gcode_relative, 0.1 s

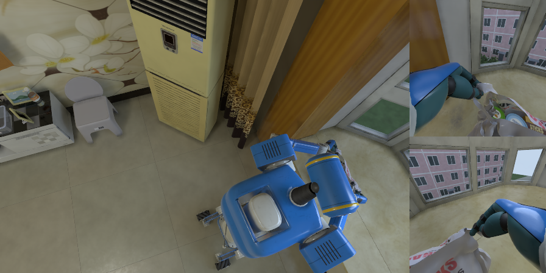R 675 -108 775, 56 37 -74, 55 -84 0, 0, tips 9 61 115, 19 33 118, 4 63 131. L 700 191 775, 49 -47 -74, -68 -73 0, 0, tips 14 -48 124, 23 -50 126, 4 -45 125. Base. Camera -409 -26 2406, 18 36 -91, 92 -38 3

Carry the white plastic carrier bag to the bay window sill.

T2 G91 G1 X0.0 Y0.0 Z0.0 A0.0 B0.0 C0.0 S0.5
